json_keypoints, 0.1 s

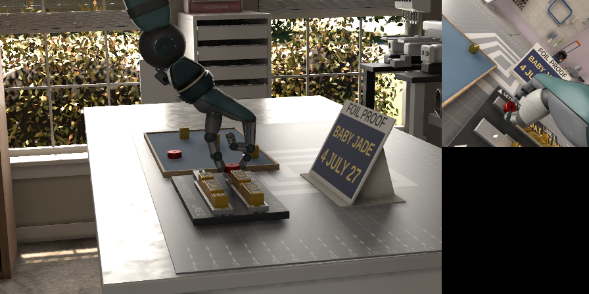R 78 -604 48, 0 0 -100, 0 -100 0, 11, tips 14 28 125, 16 65 125, 7 44 70. Base. Camera -1124 -363 348, 96 -18 -22, -19 -98 -2
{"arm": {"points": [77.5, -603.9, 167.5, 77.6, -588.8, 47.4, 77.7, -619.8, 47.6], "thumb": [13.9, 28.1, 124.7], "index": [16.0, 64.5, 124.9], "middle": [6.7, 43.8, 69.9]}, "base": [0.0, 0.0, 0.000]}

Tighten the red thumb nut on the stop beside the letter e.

{"arm": {"points": [77.7, -603.8, 167.7, 77.7, -591.5, 47.6, 77.7, -616.8, 47.7], "thumb": [16.9, 26.1, 123.7], "index": [15.0, 67.5, 124.9], "middle": [6.6, 43.8, 70.0]}}
